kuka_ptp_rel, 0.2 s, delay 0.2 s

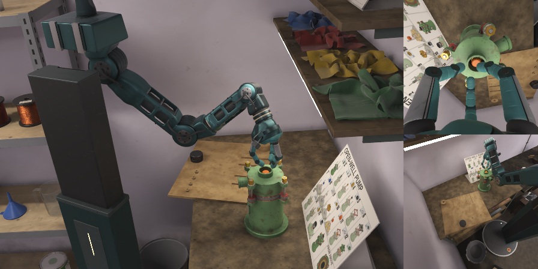R joints 71 39 91 -27 -97 -142, 206 -509 275, 5 -3 -100, 49 87 -1, 28, tips 0 -22 152, 19 11 153, -19 11 153. Torso joints 814. Base. Camera -928 -946 1041, 75 46 -47, 48 -87 -8

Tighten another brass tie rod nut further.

PTP_REL {A1 -0.69, A2 -4.44, A3 7.85, A4 4.46, A5 -0.26, A6 -5.10}
GRIP(27.5)
